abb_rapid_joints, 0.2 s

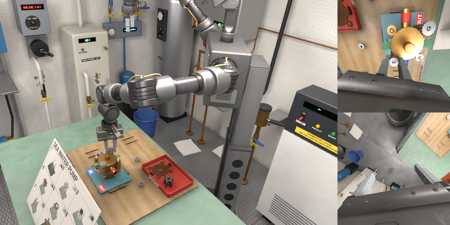R joints 142 7 -143 65 -83 63 126, 573 -241 543, 0 0 -100, 0 100 0, 110. L joints 96 43 -117 93 -67 3 76, 535 360 130, 0 0 -100, 90 43 0, 24. Torso joints 884. Base. Camera 236 1295 909, 4 -86 -51, -99 -9 7
T_ROB_R: MoveAbsJ [141.9,7.0,-142.6,64.6,-83.2,63.0,125.5], vmax, fine, tool0;
T_ROB_R: g_MoveTo 110.0;
T_ROB_L: MoveAbsJ [96.1,42.7,-117.4,93.3,-66.6,3.0,75.8], vmax, fine, tool0;
T_ROB_L: g_MoveTo 24.4;
Set_torso [884.1];
Set_base [0.0,0.0,0.0];

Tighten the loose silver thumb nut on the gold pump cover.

T_ROB_R: MoveAbsJ [142.0,7.1,-142.6,64.6,-83.2,63.0,125.5], vmax, fine, tool0;
T_ROB_L: MoveAbsJ [98.4,41.9,-121.6,93.9,-63.7,4.3,44.5], vmax, fine, tool0;
T_ROB_L: g_MoveTo 0.0;
Set_base [-0.1,0.0,0.0];
